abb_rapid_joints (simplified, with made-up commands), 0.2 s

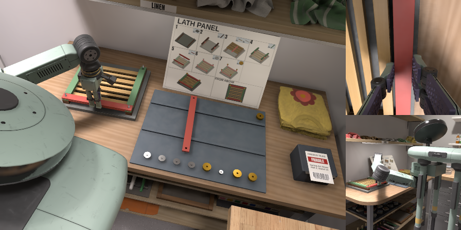R joints -82 105 68 121 66 100 39, 583 115 860, 1 0 -100, -99 -12 -1, 26. Torso joints 502. Base. Camera -45 -306 1682, 62 12 -77, 28 -96 8
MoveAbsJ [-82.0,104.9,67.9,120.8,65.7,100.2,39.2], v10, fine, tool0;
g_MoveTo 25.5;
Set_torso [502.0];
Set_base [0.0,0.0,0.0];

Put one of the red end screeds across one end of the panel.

g_MoveTo 40.5;
